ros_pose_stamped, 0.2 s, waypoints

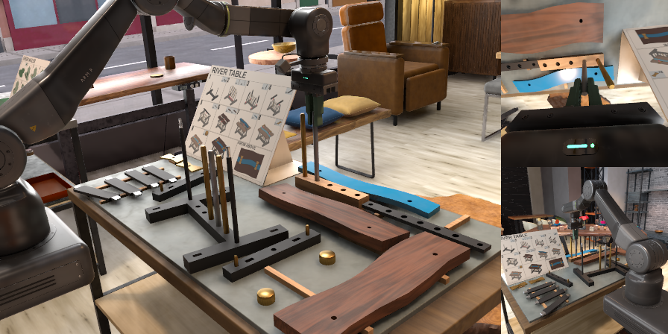R 751 -138 199, 1 0 -100, 0 100 0, 11. Base. Camera -71 -1003 532, 55 76 -35, 79 -60 -8
pose: {position: {x: 0.7507, y: -0.1381, z: 0.1994}, orientation: {x: 0.000, y: 1.000, z: 0.002, w: 0.003}}
gripper: {position: 0.0113}
base: {forward: 0.0000, left: 0.0000, turn_left: 0.000}

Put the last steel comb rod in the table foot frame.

pose: {position: {x: 0.7407, y: -0.1356, z: 0.2235}, orientation: {x: 0.000, y: 1.000, z: 0.002, w: 0.002}}
gripper: {position: 0.0002}
